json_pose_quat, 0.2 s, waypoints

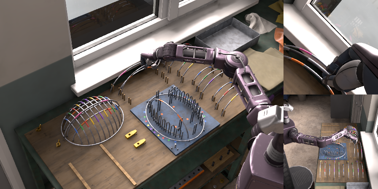R 632 -425 158, 17 -7 -98, 90 -40 18, 0, tips 13 36 105, 18 45 105, 3 42 105, -11 42 102, -24 40 92. Base. Camera 237 727 1269, 23 -65 -73, -93 -36 3
{"arm": {"position": [0.632, -0.425, 0.158], "rotation": [0.074, 0.835, 0.543, 0.051], "gripper": 0.000, "thumb": [0.013, 0.036, 0.105], "index": [0.018, 0.045, 0.105], "middle": [0.003, 0.042, 0.105], "ring": [-0.011, 0.042, 0.102], "little": [-0.024, 0.040, 0.092]}, "base": [0.000, 0.000, 0.000]}

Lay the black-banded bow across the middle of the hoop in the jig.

{"arm": {"position": [0.625, -0.421, 0.196], "rotation": [0.072, 0.820, 0.565, 0.053], "thumb": [0.013, 0.042, 0.102], "index": [0.017, 0.041, 0.104], "middle": [0.004, 0.041, 0.105], "ring": [-0.010, 0.040, 0.102], "little": [-0.023, 0.039, 0.092]}}
